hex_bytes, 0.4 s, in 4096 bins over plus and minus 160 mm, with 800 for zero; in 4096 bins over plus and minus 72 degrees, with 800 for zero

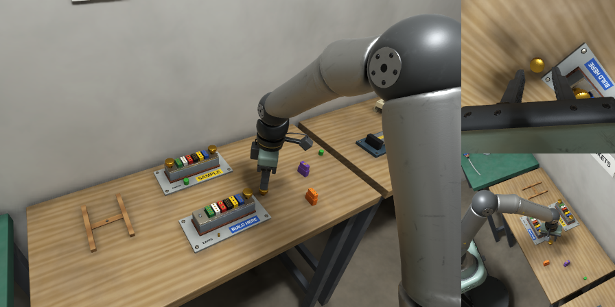R 112 570 587, 0 100 0, -17 0 -99, 41. Camera 632, 2 64 77, 100 -3 0

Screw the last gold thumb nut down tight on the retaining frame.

8127F385680080071EA17
